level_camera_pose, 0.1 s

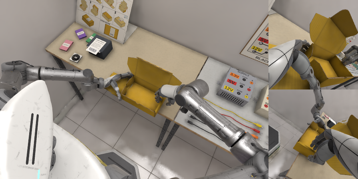R 136 863 401, -1 100 0, -85 -1 52, 29, tips 15 31 134, 25 79 138, 8 74 137, -11 43 71. L -46 917 513, 82 29 -49, -51 0 -86, 104, tips 6 30 123, 25 -130 122, 7 -131 123, -11 -129 121. Base. Camera 1751, -2 88 48, 100 2 0
R534716350499600500415499552029t500500500i500500500m500500500r500500500 L489729378582529451449500414104t500500500i500500500m500500500r500500500 B500500500

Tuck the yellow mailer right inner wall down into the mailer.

R531713352500600500415500552036t499495500i501499499m499506500 L488729378582529451449500414104r500499500
